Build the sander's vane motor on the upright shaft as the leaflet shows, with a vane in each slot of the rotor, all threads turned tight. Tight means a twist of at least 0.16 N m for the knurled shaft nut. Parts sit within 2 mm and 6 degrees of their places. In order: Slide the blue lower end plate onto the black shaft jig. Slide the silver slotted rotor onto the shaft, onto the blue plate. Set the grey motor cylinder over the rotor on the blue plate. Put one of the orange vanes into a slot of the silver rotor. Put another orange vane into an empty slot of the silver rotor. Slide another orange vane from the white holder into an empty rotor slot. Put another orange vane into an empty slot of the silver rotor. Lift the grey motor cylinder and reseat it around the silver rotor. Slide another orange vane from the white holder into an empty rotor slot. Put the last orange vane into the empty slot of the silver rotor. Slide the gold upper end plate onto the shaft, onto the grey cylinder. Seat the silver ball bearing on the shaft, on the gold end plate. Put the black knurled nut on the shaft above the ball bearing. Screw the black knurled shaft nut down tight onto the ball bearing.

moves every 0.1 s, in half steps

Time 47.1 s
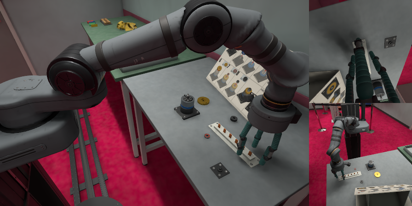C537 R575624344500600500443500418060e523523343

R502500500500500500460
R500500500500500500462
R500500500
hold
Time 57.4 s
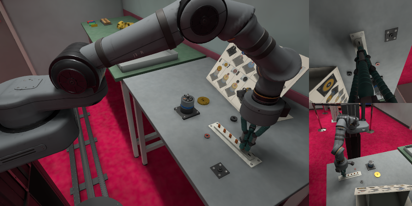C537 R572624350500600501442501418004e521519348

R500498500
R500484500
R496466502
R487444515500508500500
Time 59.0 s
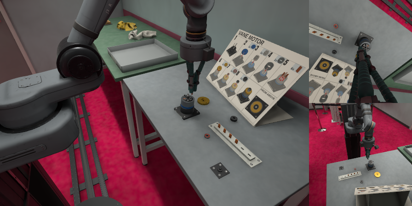C537 R531596401503600503400503497004e487487378

R467530541502530502500
R485536519502518502500
R496532504
R500518500
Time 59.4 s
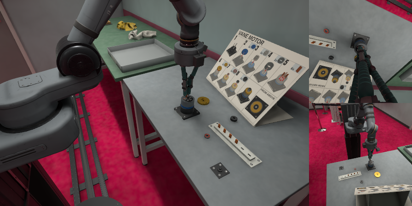C537 R528603405502600503400502509004e487489383

hold
hold
hold
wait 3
R502502498
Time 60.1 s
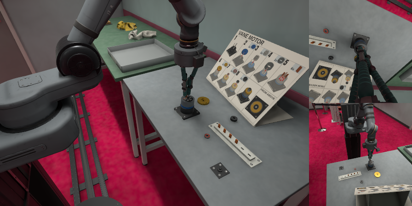C537 R528603405502600503400502508004e487489383

R502506498
R502510498500498500500
R500512500
R500510500
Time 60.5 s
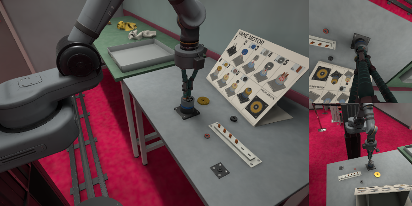C537 R528605405502600503400502508004e489490384

R500510500
R500510500
R500510500
R500510500
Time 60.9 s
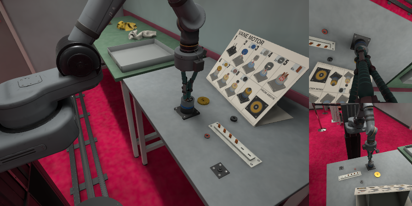C537 R528607405502600503400502508004e490491384

R500512500
R500512500
R500510500
R500510500
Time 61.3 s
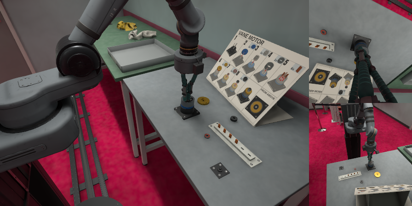C537 R528609405502600503400502507004e491492385

R500510500
R500508500
hold
hold
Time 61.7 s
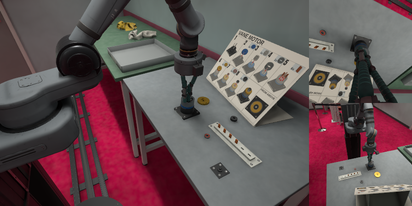C537 R528611404502600503400502508004e491493385

hold
R500500500500500500512
hold
hold
hold
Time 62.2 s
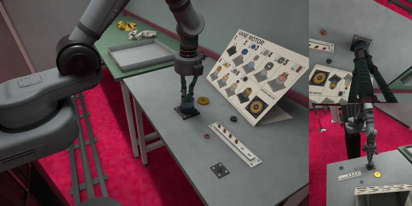C537 R528611405502600503400502508018e491493385

hold
hold
R500490500
R500474500
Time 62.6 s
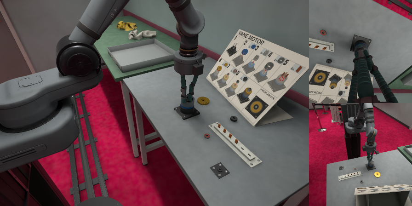C537 R528610404502600503400502508018e491492385

R506460494500494500500
R515454483498486500500
R531462463498476500500
R551478440498466500500
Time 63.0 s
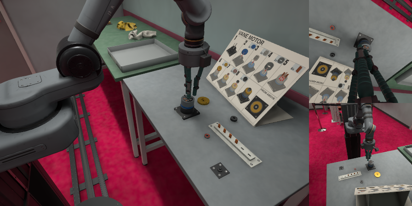C537 R532601401503600503400503497018e489489380

R568496422498458500500
R574506416498454500500
R573514414498452500500
R572518416498448500500
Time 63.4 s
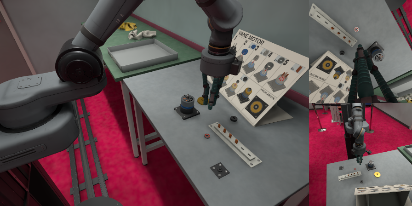C537 R547602383501600502407502464018e500493369

R572522416498448500500
R574526416500450500500
R568532420500452500500
R561540429498456498500
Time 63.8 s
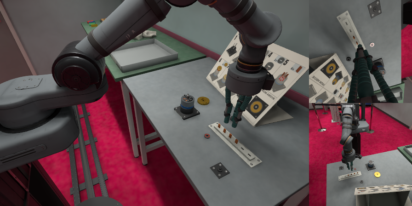C537 R564609363499600501429500429018e512504357

R546542448498464498500
R526540472500474498500
R511528489500484498500
hold
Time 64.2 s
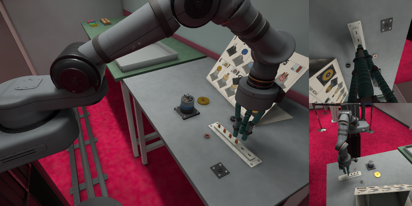C537 R569616357499600500442500418018e518513352

R500502502
hold
R500500500
hold
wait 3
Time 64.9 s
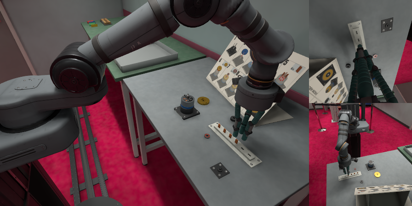C537 R569616357500600500442500418018e518513352

R500518500
R500534500
R500538500
R502530502
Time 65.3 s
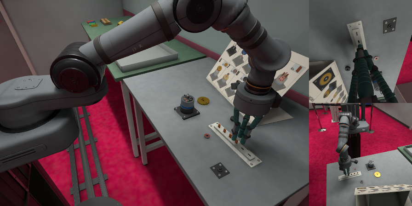C537 R569621357500600500442500418018e520516352

R500518500
hold
hold
hold
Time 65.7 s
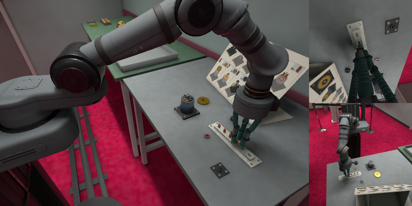C537 R569624357500600500442500418018e520517352

R500500500500498500482
hold
R500500500500500500500
hold
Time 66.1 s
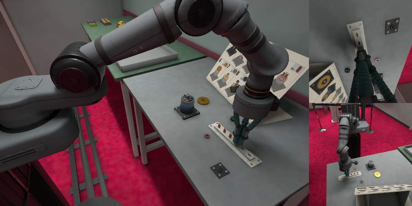C537 R569624357500600500443500418005e520517352

hold
hold
hold
hold
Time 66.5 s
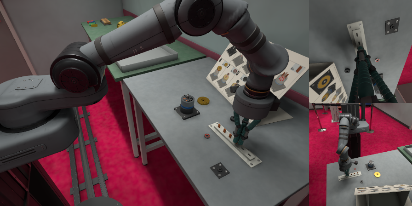C537 R569624357500600500443500418004e520517352

R500490500
R500474502
R493452511
R480430524
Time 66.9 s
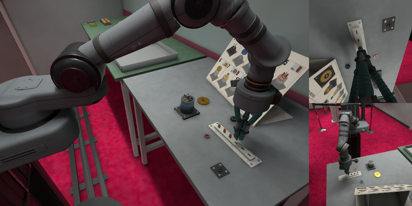C537 R569618358500600500443500418004e518513353

R465422545
R449430566502500502500
R438442581
R433454588
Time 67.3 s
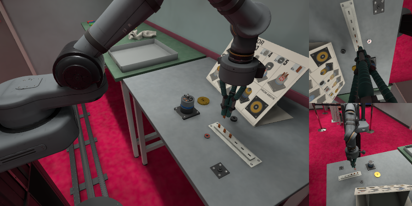C537 R559603371501600501443502418004e508499360

R429464592500500504500
R427470594502500504500
R427478596
R429484594502500504500
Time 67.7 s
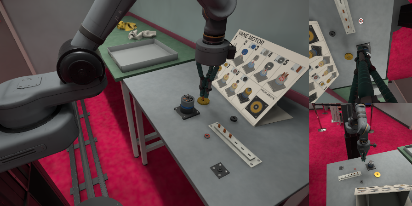C537 R543596391500600502443502418004e496491371

R440500579
R456520558502500502500
R476534532
R491536513
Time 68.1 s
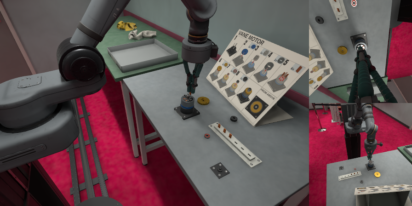C537 R533599404499600503443502418004e492490380

R498528502
hold
hold
hold
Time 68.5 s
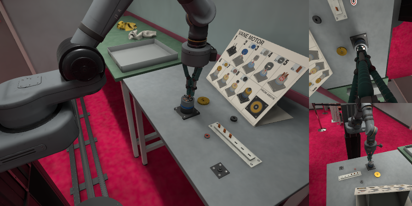C537 R533603404499600504443502418004e493492380

hold
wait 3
R502502498
R502508498500498500500
R502510498500496500500
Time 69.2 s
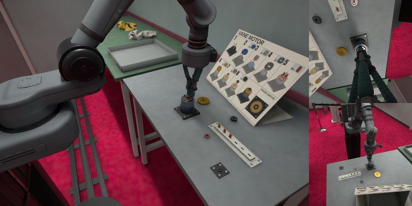C537 R533604404499600504444502417004e494492380

R502510500
R500510500
R500510500
R500510500
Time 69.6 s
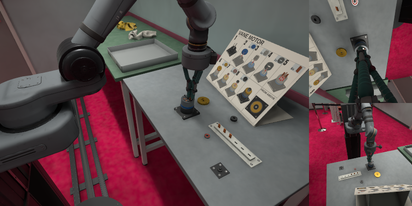C537 R533606404499600503444502417004e495493381

R500512500
R500512500
R500510500
R500510500
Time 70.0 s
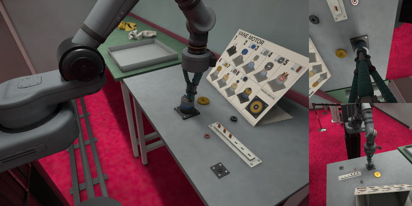C537 R533609404499600504444502417004e496494381

R500510500
R500510500
R500510500
R500508500
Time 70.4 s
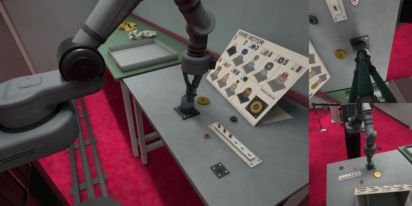C537 R533611404499600503444502417004e497495382

hold
hold
hold
R500500500500500500512
hold
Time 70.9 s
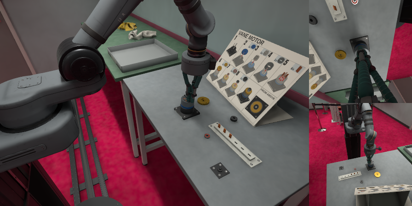C537 R533611404499600504444502417005e497496382

hold
hold
hold
hold
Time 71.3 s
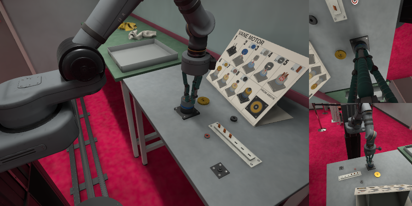C537 R533611404499600504444502417018e497496382

R500490500
R500472500
R506458494
R515452481
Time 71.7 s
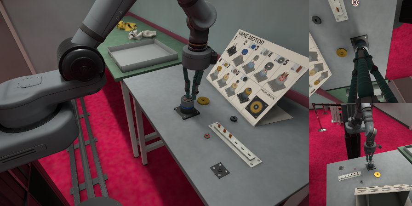C537 R534604403499600504444502417018e495493380

R531462459
R553482436498502500500
R568502418
R573514412498500500500
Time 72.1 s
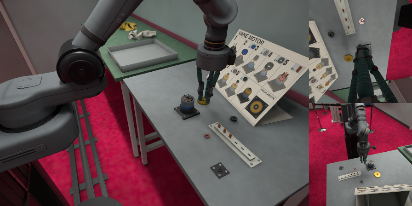C537 R546601388499600502443501418018e499494372

R573522410
R571528412498502498500
R568536416
R560546427498500498500
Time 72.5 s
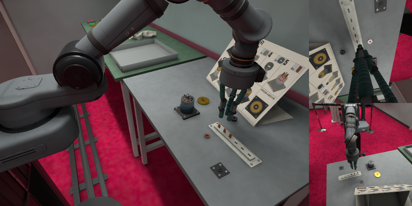C537 R561608370499600501443500418018e511503361

R544548446498500496500
R524542472
R509528491
R502512498
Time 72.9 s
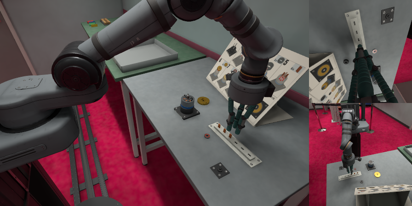C537 R566616364500600501443500418018e516511357

hold
hold
hold
hold
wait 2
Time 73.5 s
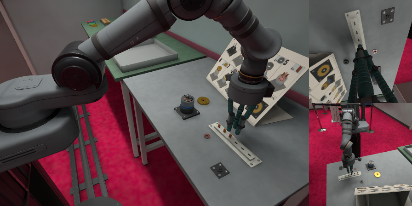C537 R566616364500600500443500418018e516510357

R500518502
R502534502
R502538502
R502532500
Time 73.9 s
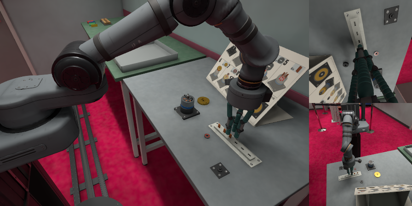C537 R566622364500600500443500418018e518514357

R500518500
hold
hold
hold
R500500500500500500482
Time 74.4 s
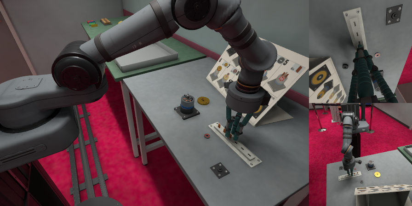C537 R566624364500600500443500418018e519515357

hold
hold
hold
hold
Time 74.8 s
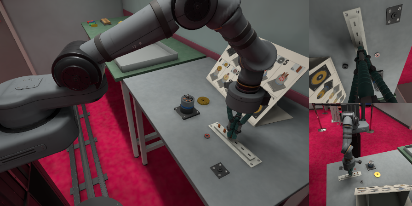C537 R566624364500600500443500418005e519515357

hold
R500498500
R500484500
R498466502500498500500
